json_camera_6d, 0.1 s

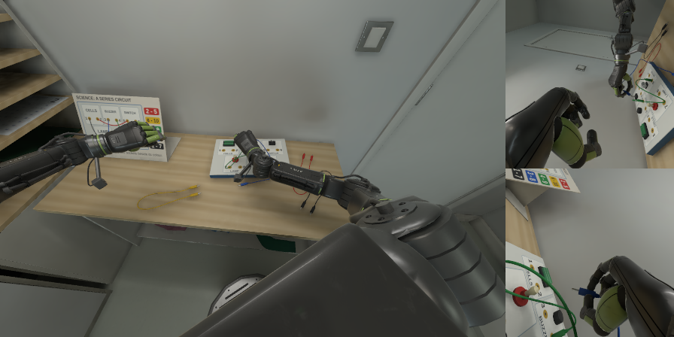R -39 -115 748, 2 -19 98, -63 -77 -13, 0, tips 18 35 106, 20 57 108, 6 45 63, -10 43 56, -22 42 51. L -315 -97 576, 38 -21 90, -86 27 43, 10, tips 18 -29 106, 18 -65 107, 7 -43 74, -10 -40 67, -21 -39 60. Base. Head -29 50. Camera 641, 0 -64 -77
{"right": {"position": [-0.039, -0.115, 0.748], "rotation": [-0.779, 0.613, 0.135, -0.627, -0.767, -0.134], "gripper": 0.000, "thumb": [0.018, 0.035, 0.106], "index": [0.020, 0.057, 0.108], "middle": [0.006, 0.045, 0.063], "ring": [-0.010, 0.043, 0.056], "little": [-0.022, 0.042, 0.051]}, "left": {"position": [-0.315, -0.097, 0.576], "rotation": [0.331, 0.941, 0.075, -0.862, 0.269, 0.429], "gripper": 0.010, "thumb": [0.018, -0.029, 0.106], "index": [0.018, -0.065, 0.107], "middle": [0.007, -0.043, 0.074], "ring": [-0.010, -0.040, 0.067], "little": [-0.021, -0.039, 0.060]}, "base": [0.000, 0.000, 0.000], "head": [-0.512, 0.874]}

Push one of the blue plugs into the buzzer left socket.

{"right": {"position": [-0.037, -0.138, 0.776], "rotation": [-0.568, 0.774, 0.279, -0.807, -0.591, -0.004], "gripper": 0.000, "thumb": [0.019, 0.043, 0.102], "index": [0.020, 0.049, 0.104], "middle": [0.006, 0.045, 0.064], "ring": [-0.010, 0.043, 0.057], "little": [-0.021, 0.042, 0.051]}, "left": {"position": [-0.315, -0.097, 0.576], "rotation": [0.331, 0.941, 0.075, -0.862, 0.269, 0.430], "gripper": 0.010, "thumb": [0.018, -0.029, 0.106], "index": [0.018, -0.065, 0.108], "middle": [0.007, -0.043, 0.074], "ring": [-0.010, -0.040, 0.067], "little": [-0.021, -0.039, 0.060]}, "base": [0.000, 0.000, 0.000], "head": [-0.511, 0.873]}
